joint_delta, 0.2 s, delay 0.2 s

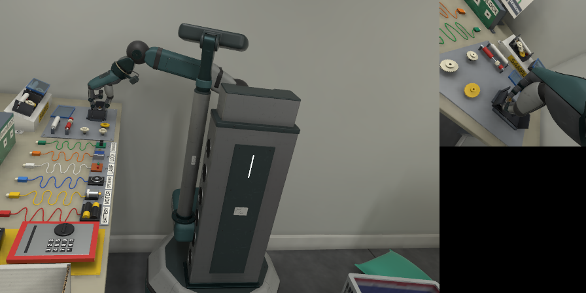R joints -84 -1 82 60 -11, 102 492 828, 12 2 -99, -5 100 2, 7, tips 15 31 125, 16 61 126, 7 45 63. Torso joints 121. Base. Camera -1129 364 1290, 88 -23 -41, -17 -97 16

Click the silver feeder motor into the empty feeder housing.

R500494527480501493t501511497i502489497m500500500 B500500500
